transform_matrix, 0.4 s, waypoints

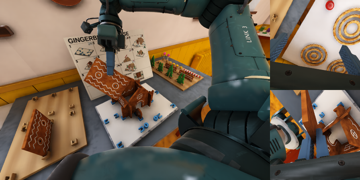R 375 -119 198, -35 31 -88, 77 -44 -46, 7. L 351 391 292, 0 0 -100, -35 94 0, 105. Base. Head -32 43. Camera 100 -44 363, 62 -39 -68, -53 -85 0
right matrix: 0.530 0.772 -0.353 0.375 0.844 -0.439 0.308 -0.119 0.083 -0.461 -0.884 0.198; gripper: 0.007
left matrix: -0.938 -0.346 0.000 0.351 -0.346 0.938 0.001 0.391 0.000 0.001 -1.000 0.292; gripper: 0.105
base: 0.000 0.000 0.000
head: -0.563 0.746

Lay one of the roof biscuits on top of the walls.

right matrix: 0.696 0.555 -0.457 0.367 0.717 -0.580 0.387 -0.134 -0.050 -0.596 -0.801 0.191
